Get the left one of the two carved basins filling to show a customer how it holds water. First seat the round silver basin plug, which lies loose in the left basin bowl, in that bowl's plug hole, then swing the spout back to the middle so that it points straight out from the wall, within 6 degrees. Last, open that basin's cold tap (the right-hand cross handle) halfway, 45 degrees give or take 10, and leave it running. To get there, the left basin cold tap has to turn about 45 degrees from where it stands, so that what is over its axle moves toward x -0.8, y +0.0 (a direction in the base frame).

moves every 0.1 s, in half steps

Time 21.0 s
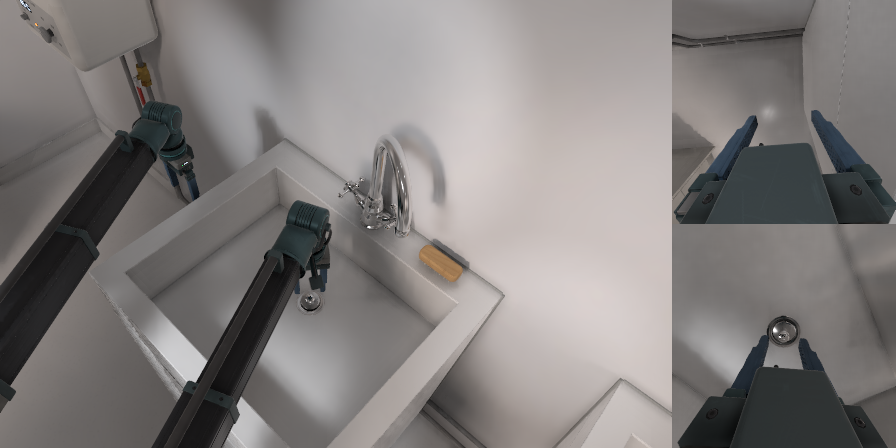C552 R492751396500600500599500512044e483686372 L410751465500600500573500432080e405686440

R499550498e500546500 L499550498e500546500
R499542498e500546500 L499540498e500546500
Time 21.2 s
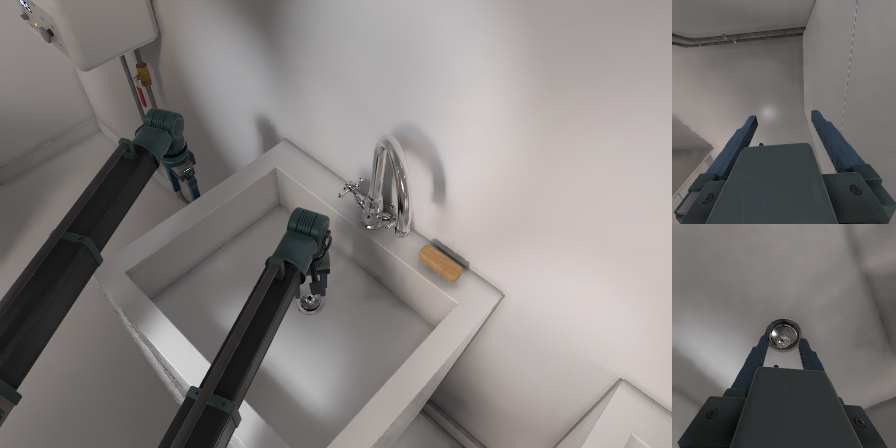C552 R492756396500600500599500512044e483691372 L410756465500600500573500432080e405691440

R499524498e500530500 L499524498e500530500
hold
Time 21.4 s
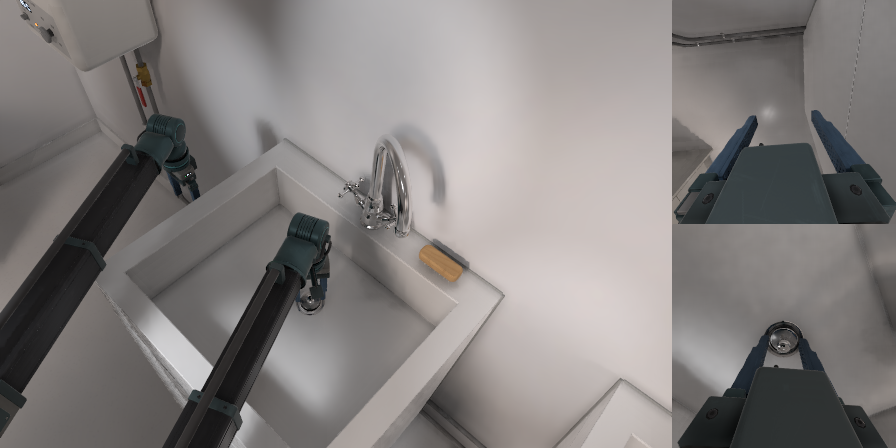C552 R492758396500600500599500512044e483695372 L410759465500600500573500432080e405695440

hold
hold
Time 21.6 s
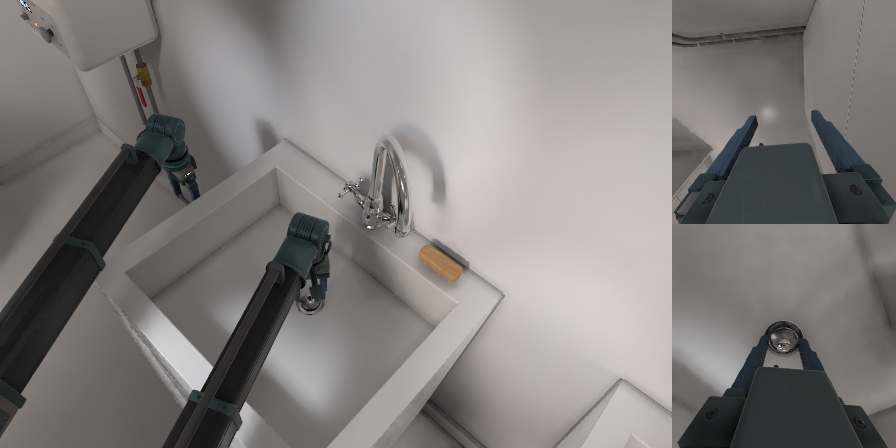C552 R492758396500600500599500512044e483695372 L410758465500600500573500432080e405695440

hold
R501496496
R502496493502500499460
